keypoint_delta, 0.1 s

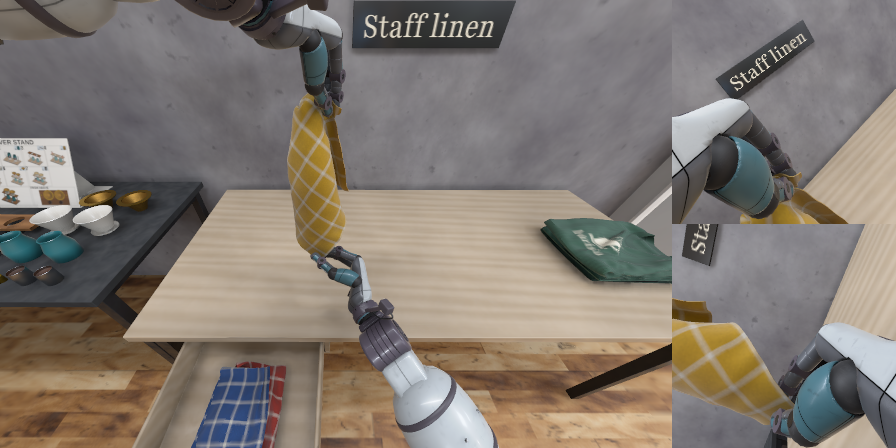R -41 443 400, -88 -21 42, 40 15 91, 5, tips 22 45 153, 30 71 155, 6 70 155. L -14 99 458, 15 93 33, -39 37 -85, 0, tips 21 -54 151, 30 -67 155, 6 -68 155. Base. Head 0 40. Camera 1457, 0 64 77, 100 0 0

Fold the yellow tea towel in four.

R500500501502501504498499495t500504500i500493500m500495500 L500500500t505469485i498526487m501513494 B500500500
